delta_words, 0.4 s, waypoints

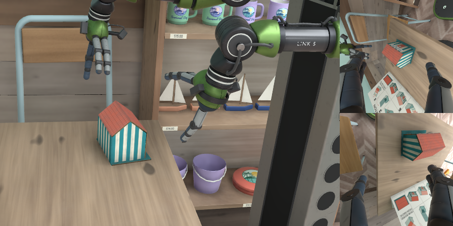R -170 476 1240, 2 88 -48, 41 -44 -80, 126, tips 0 -75 145, 12 74 147, -12 74 147. L 59 455 1009, -49 64 59, 24 75 -61, 126, tips 0 75 145, 12 -74 147, -12 -74 147. Base. Camera 1384, 3 43 90, 100 -8 0

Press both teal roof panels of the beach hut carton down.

done
